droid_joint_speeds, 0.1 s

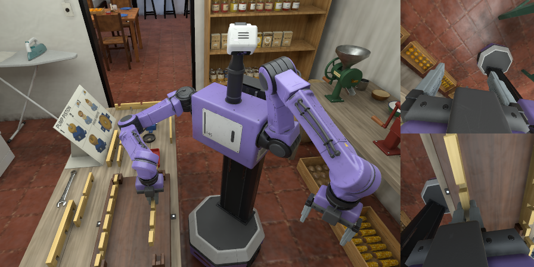R joints 75 26 109 99 -53 -132 72, 479 -57 126, -1 -1 -100, 71 -70 0, 14. L joints 168 -14 -55 116 43 -82 -37, 314 477 299, 0 0 -100, 0 -100 0, 94. Torso joints 704. Base. Camera 794 446 898, -60 -51 -62, -64 77 0

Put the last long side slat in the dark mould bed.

[-0.01, -0.15, -0.01, -0.15, -0.08, 0.02, -0.03, 1.00, 0.00, 0.00, 0.00, 0.01, 0.00, 0.01, -0.01, 0.00, 0.004, 0.000, 0.000, 0.00]
